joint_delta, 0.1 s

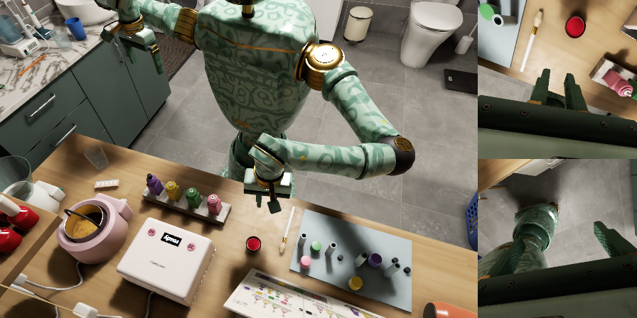R joints 148 74 -98 140 -99 129 -157, 289 -281 284, 0 0 -100, 0 -100 0, 110. L joints 86 58 -68 116 131 -126 -54, 459 270 140, 1 0 -100, 41 -91 1, 24. Torso joints 252. Base. Camera 792 431 805, -50 -36 -79, -54 84 -4

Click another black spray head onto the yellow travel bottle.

R500499500500500501500500 L469608531509501516428500 B500500500
